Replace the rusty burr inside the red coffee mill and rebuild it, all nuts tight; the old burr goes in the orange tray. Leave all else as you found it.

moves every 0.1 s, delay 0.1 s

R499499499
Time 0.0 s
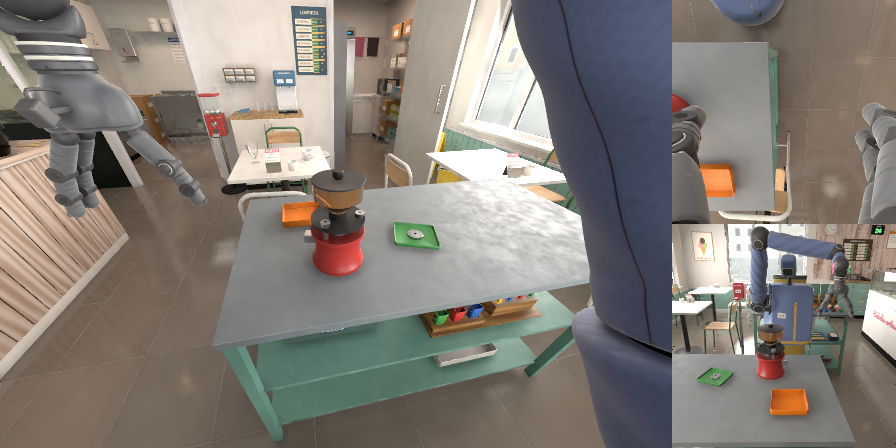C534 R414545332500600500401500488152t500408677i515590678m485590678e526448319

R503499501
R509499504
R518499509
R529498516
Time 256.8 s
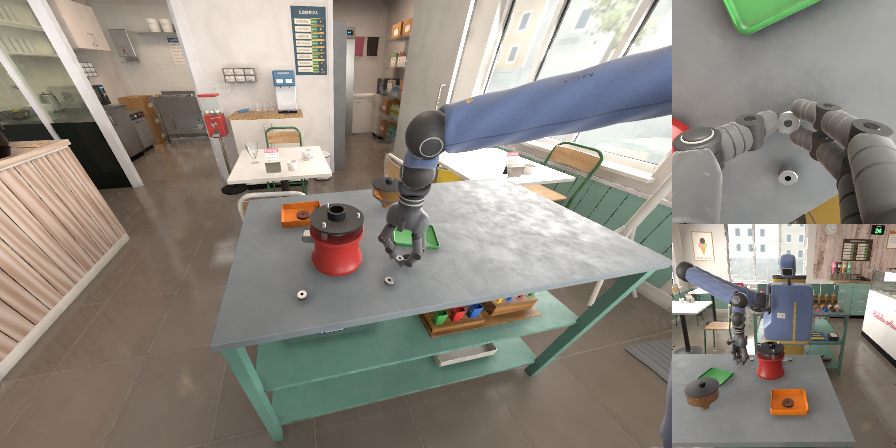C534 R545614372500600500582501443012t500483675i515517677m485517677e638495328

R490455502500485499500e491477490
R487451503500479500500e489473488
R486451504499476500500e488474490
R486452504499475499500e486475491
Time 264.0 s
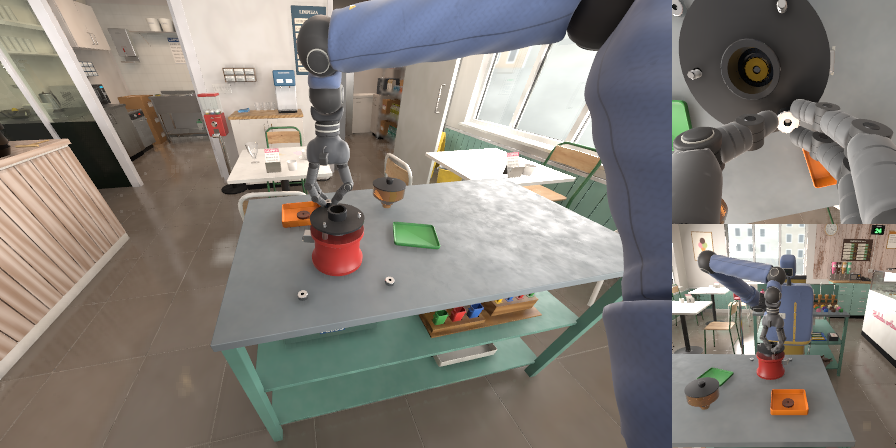C534 R493577392500600500403500525011t500483676i515516677m485517677e591479346

R499499497500545500500e501502501
R499498498500540500500t500504499i500498500m500494498e501504502
R499492498500523500500t500501500i500499500m500498500e498492495
R500487499500500500500t500499500i500501500m500501500e496483489
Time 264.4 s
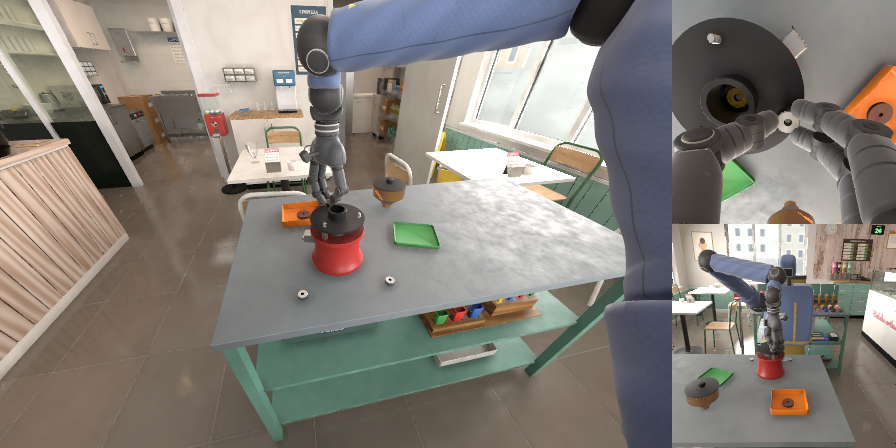C534 R493577391500600500433500574011t500483676i515516677m485518677e591478345

R500489499500476500500t500498500m500502500e496484489
R499496499500460500500t500496500i500503500e496489492
R499500501500454500500t500496501i500503501m500502501e496491494
R500499501500453500500
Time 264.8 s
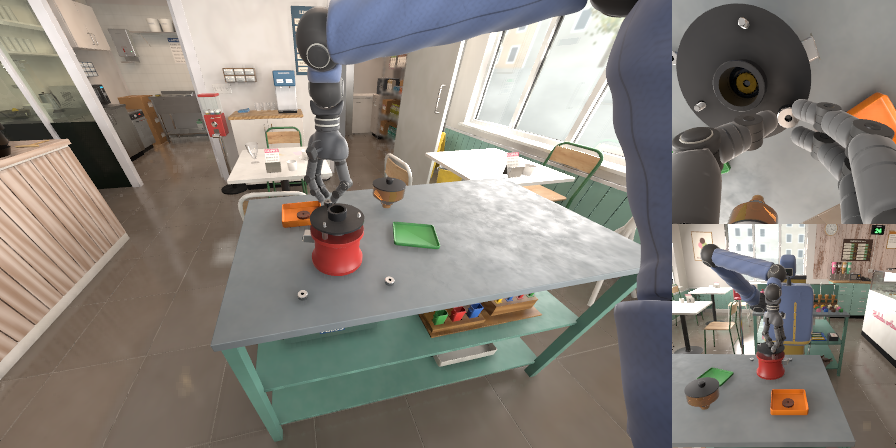C534 R493574392500600500411500545015t500481676i515518677m485519677e589471340

R499498500500453500500i500502501e496491494
R499499500500453500500
R499498500501454500500t500499500e494490493
R499499500501455500500e496494496
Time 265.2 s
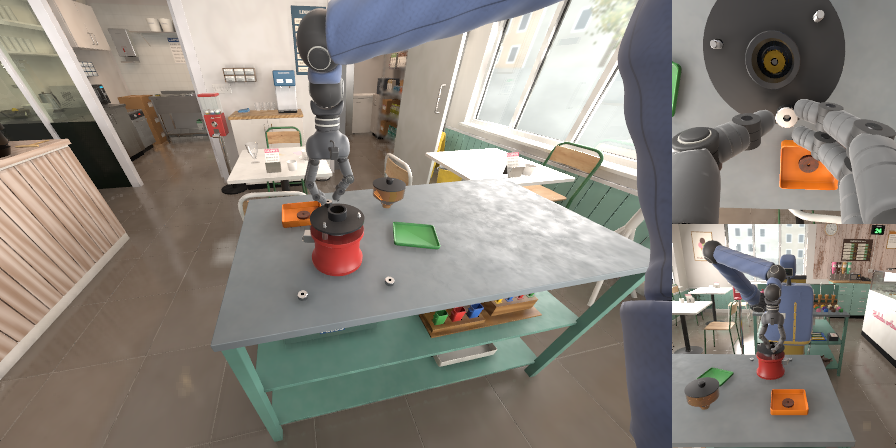C534 R493574392500600500403500474018t500479677i515520678m485520678e587467337

R498498499500458500500
R498499500500457500500t500501500i500499500m500499500
R498498500500455500500t500505499i500497499m500497499
R498498499500453500500t500501500i500499500m500499500e492490493
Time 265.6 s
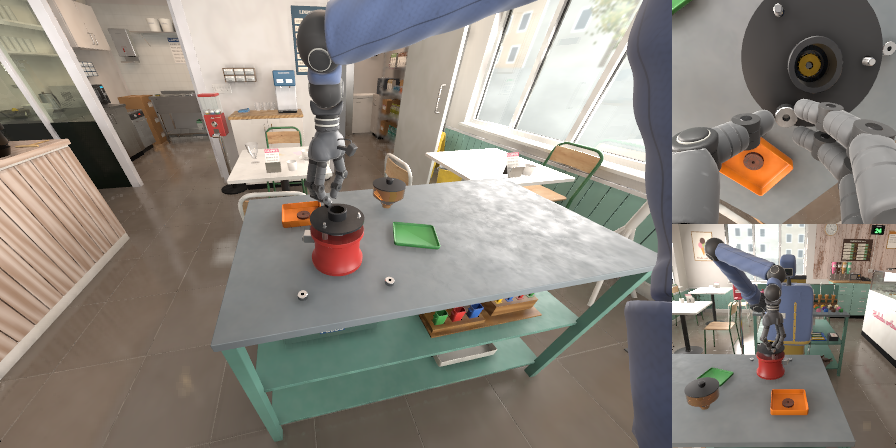C534 R492574393500600500441500420018t500479677i515519678m485519678e585464335

R498499499501451500500t500504499i500496499m500496499
R498499499501451500500t500499500i500501500m500501500
R498499499500452500500t500503499i500498499m500498499e489489490
R498498499500452500500t500499501i500501501m500500501
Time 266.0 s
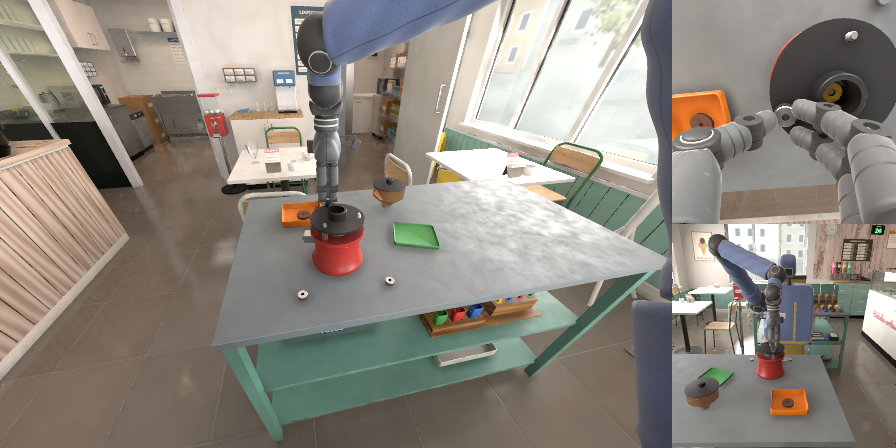C534 R492575393500600500502500400013t500482676i515517677m485517678e582459331

R498498498500451500500
R498499498501451500500e489488490
R498499498501451500500
R498498497500451500500
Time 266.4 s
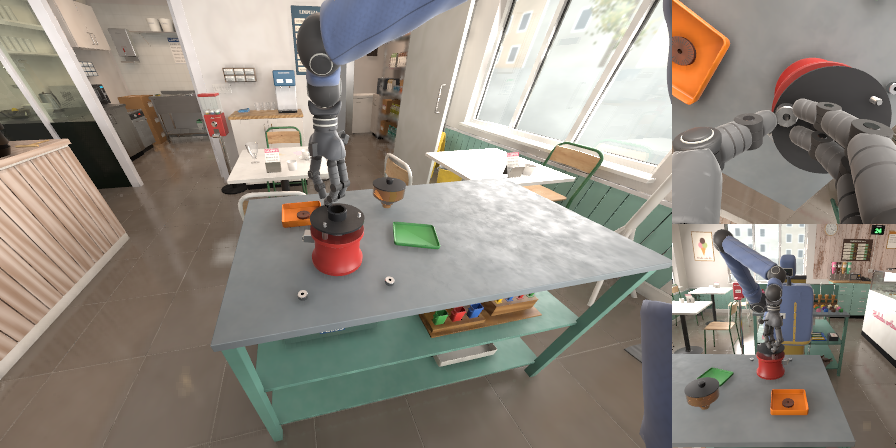C534 R492575393500600500576500435014t500481677i515518678m485517678e576452325

R499498498500449500500e486488488
R499499498500450500500
R499498497500450500500
R499498498500450500500
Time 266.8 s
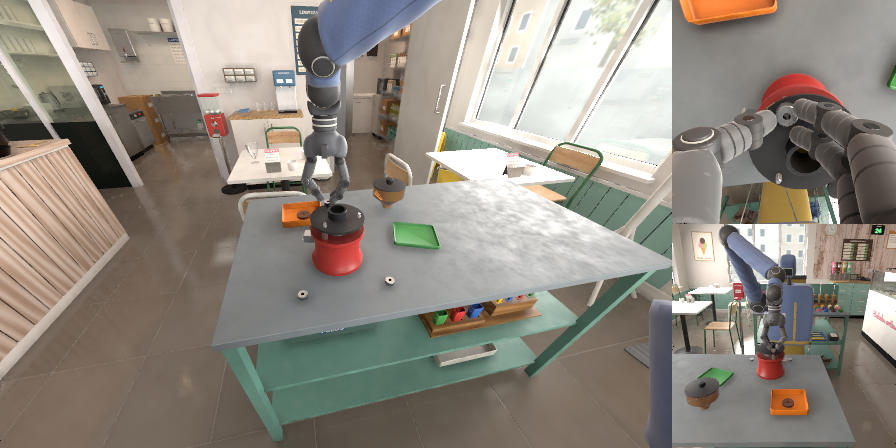C534 R491574392500600500600500498014t500481677i515518678m485517678e570447319

R499498498500449500500e484489486
R500502498500460500500t500502499i500498499m500498499
R500507498501482500500t500505498i500496498m500496498e500503505
R500509499t500501499i500499499m500498499e507508512
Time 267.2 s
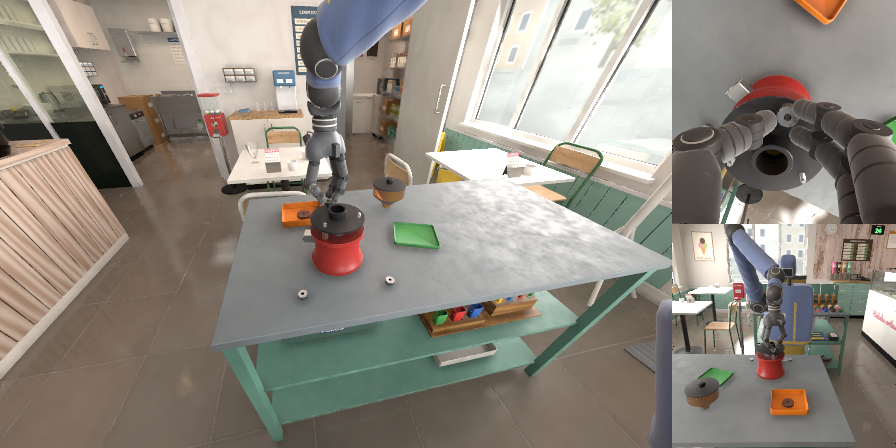C534 R492575392501600500575499566013t500482676i515517678m485517678e564442314

Rt500504499i500497499m500497499e504506508
hold
hold
hold
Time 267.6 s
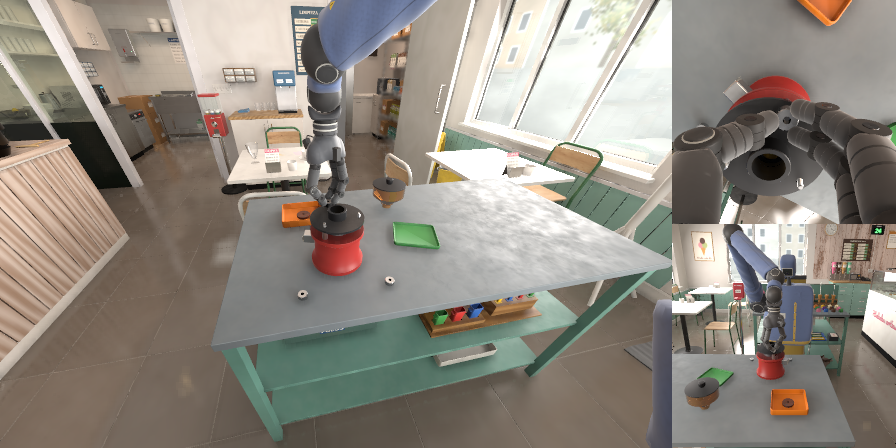C534 R492577392500600501574499567009t500483676i515516677m485515677e566443316

R498501499500522500500e521520523
R498501500500544500500
R500502501499551501500i500497499m500495499
R499501500500551500500m500497500
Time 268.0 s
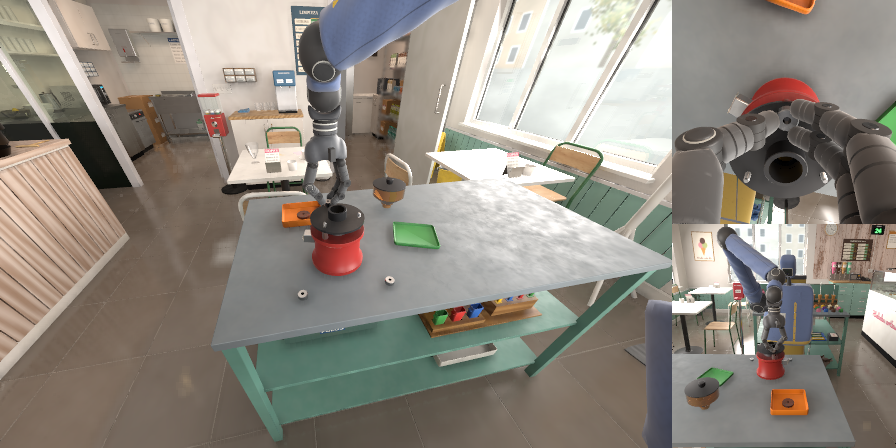C534 R491577392500600500595500531009t500484676i515515677m485515677e572449322

R499501500500551499500i500499500
R499501500500550500500
R500501500500550500500
R500501499500549500500e508514514
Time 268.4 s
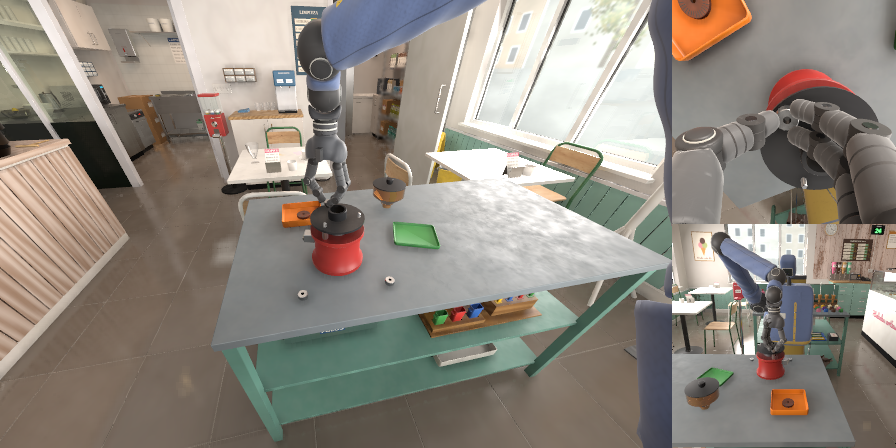C534 R491577393500600500590501457009t500484676i515515677m485515678e579456329

R500502499500550500500
R500501499500550499500
R501501499500550499500e507516512
R501501499500549500500
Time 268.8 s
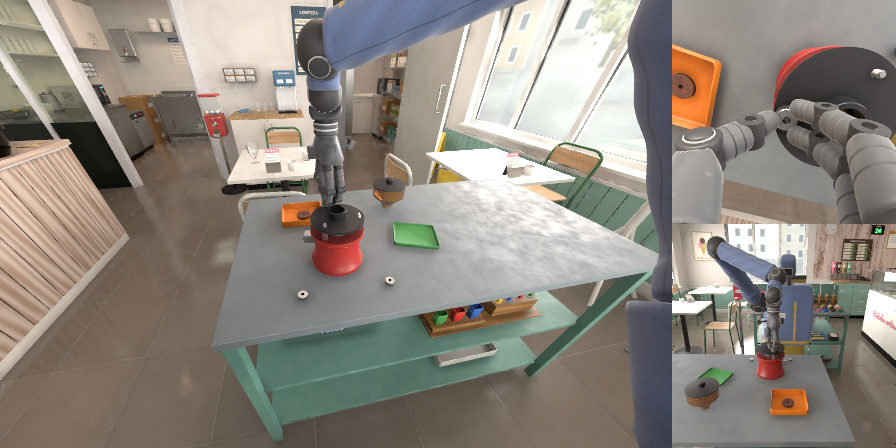C534 R492577393500600500536500407009t500483676i515515677m485514678e583462334

R501501498500550500500e508515511
R501501498500550500500
R501501498500550500500e506514511
R501501498499550500500
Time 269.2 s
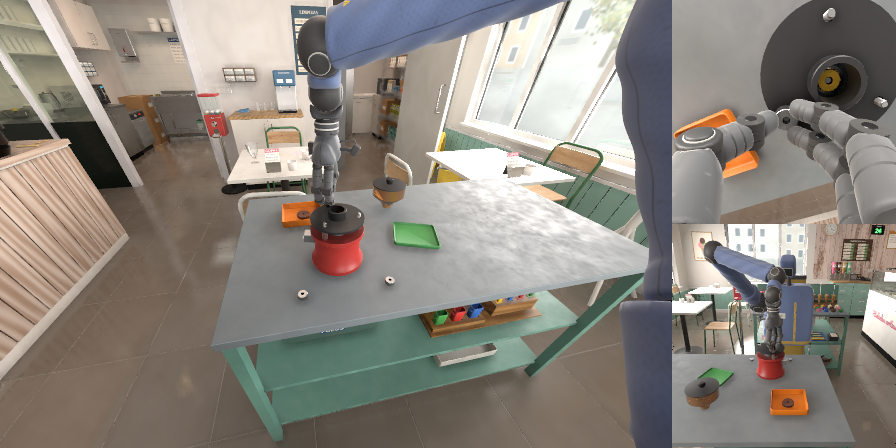C534 R492577393500600501473501404009t500483676i515515677m485514678e586467337

R501501497499549500500e505514510
R501501497500549500500
R500501497500548499500
R500501497499548499500e503513509
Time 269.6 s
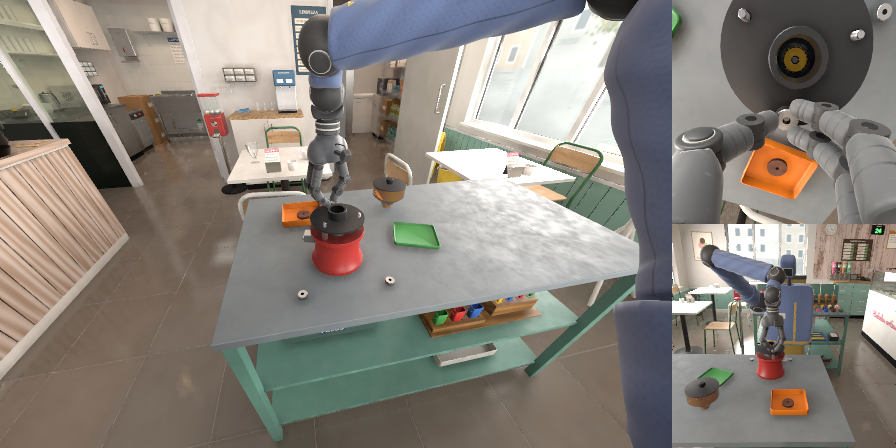C534 R493577393499600501415500448009t500483676i515515677m485515678e589472341

R500501496499548500500
R500501496500547500500e504512508
R500501496500548500500e503511508
R499501496500548500500e502512508
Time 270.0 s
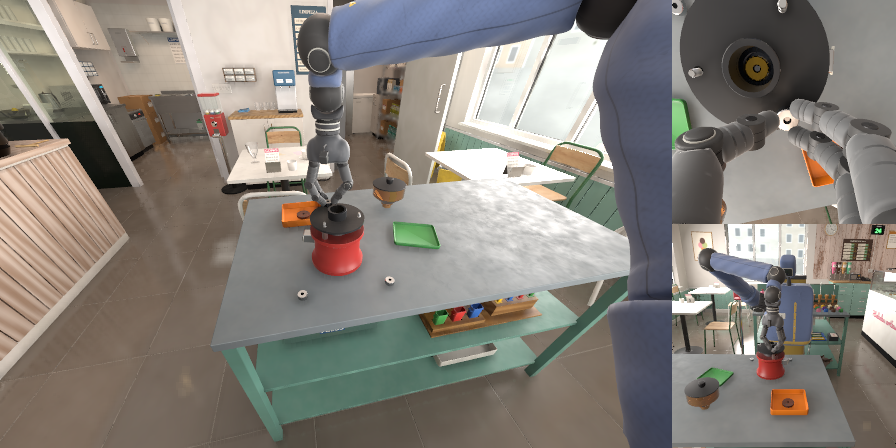C534 R493577392500600501403499525009t500484676i515515677m485515678e591477344

R499501497500547500500m500496498e500507505
R499501497499545500500e497497499
R499499497499538500500t500501499i500499500m500497499e497496498
R499494498500522500500t500501500m500499500e498495497
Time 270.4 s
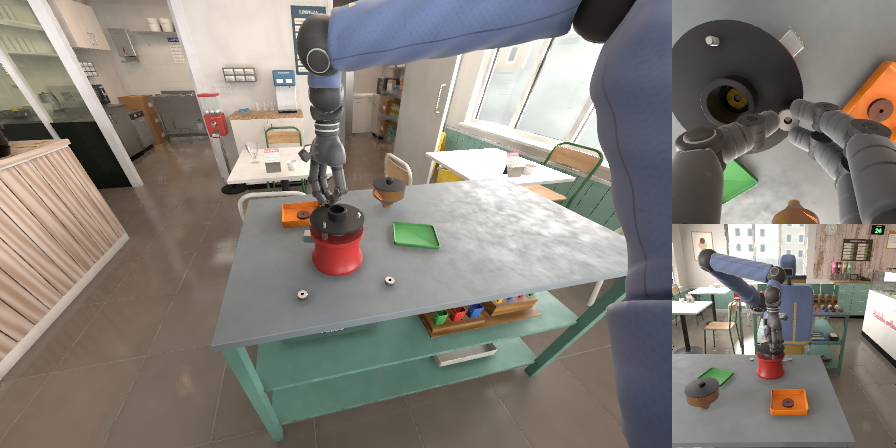C534 R492577391500600500435499576009t500484676i515516677m485516678e591478344

R499491498500502500500t500498500i500501500m500501500e496486491
R500492498500480500500e494482488
R500496499500464500500e495487491
R500499500500457500500t500498501e495491493
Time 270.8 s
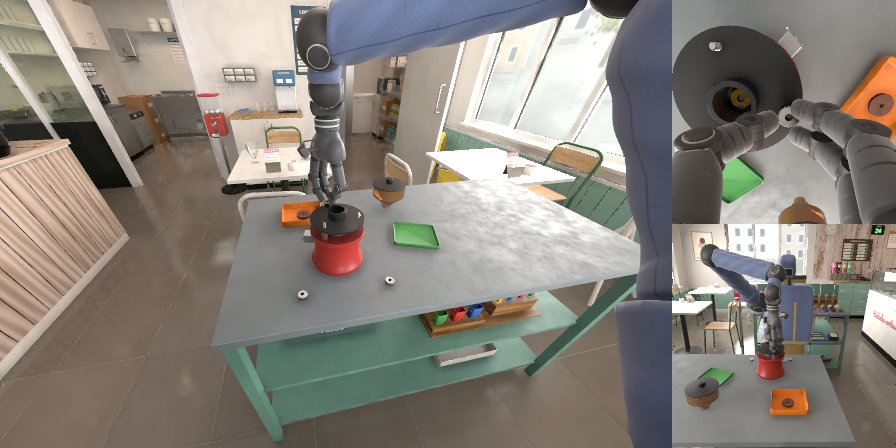C534 R493575391500600500433500574011t500483676i515516677m485516678e589472340

R499499501500455500500
R499498501500455500500i500501501e495491494
R500498500500455500500t500499500
R499499499500457500500
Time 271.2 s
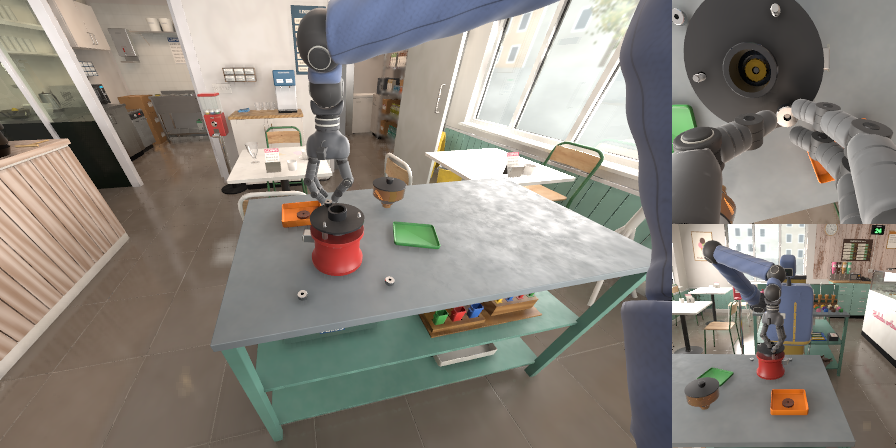C534 R493574392500600500403500523013t500481677i515517678m485517678e587467337

R499499500501458500500
R499498501501455500500
R498498500500453500500
R498499499500451499500
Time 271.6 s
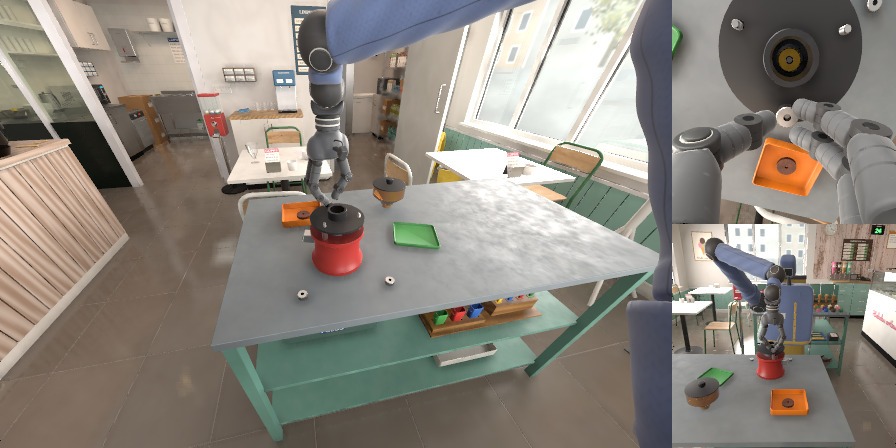C534 R493574393500600500414500449014t500481676i515518678m485517678e585463334

R498499499500451499500e491489492
R498498499500452500500
R498499499500452500500e491489491
R498499500500452500500
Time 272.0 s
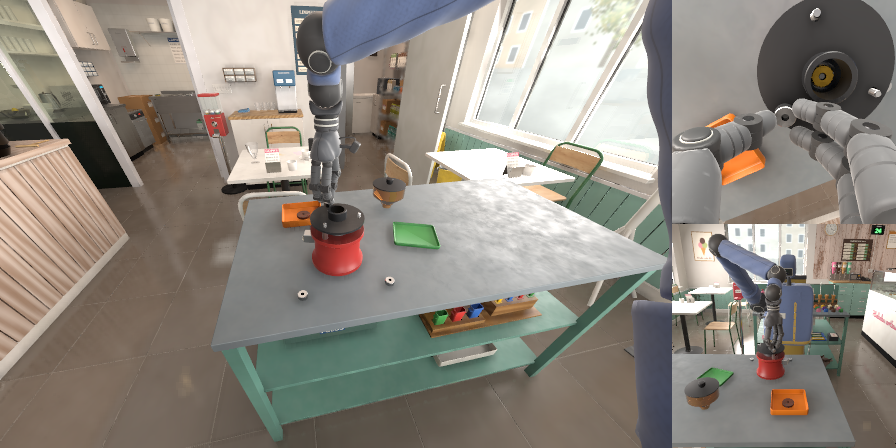C534 R492575393500600500473500404014t500481676i515518678m485517678e581459331

R498498499500452500500e490489490
R498498499501452500500
R498498498501451500500e489488489
R498499498500450500500
